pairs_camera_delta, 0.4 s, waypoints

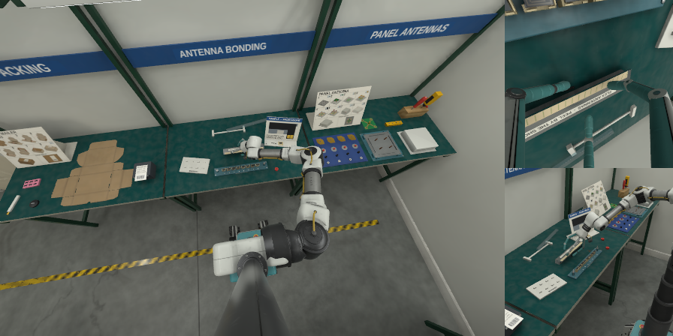R -113 -133 1289, -44 7 89, -70 -65 -29, 75, tips 0 -44 199, 38 22 199, -38 22 199. Base. Camera 1160, 0 -41 -91

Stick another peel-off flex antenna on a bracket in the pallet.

position x=+22 y=-13 z=+4 rotation rx=+1.2 ry=+9.1 rz=+23.5 grip=+1 thumb thumb_x=+0 thumb_y=+0 thumb_z=+0 index index_x=+0 index_y=+0 index_z=+0 middle middle_x=+0 middle_y=+0 middle_z=+0 | base forward=+0 left=+0 turn_left=+0.0
